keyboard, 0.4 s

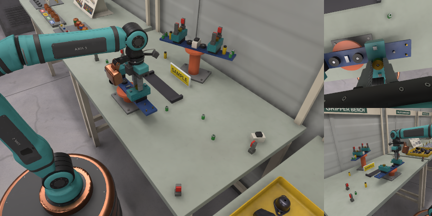R -103 634 836, 0 100 0, 62 0 -79, 25. Base. Camera 787, 0 67 74, 100 0 0

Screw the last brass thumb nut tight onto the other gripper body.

> x25
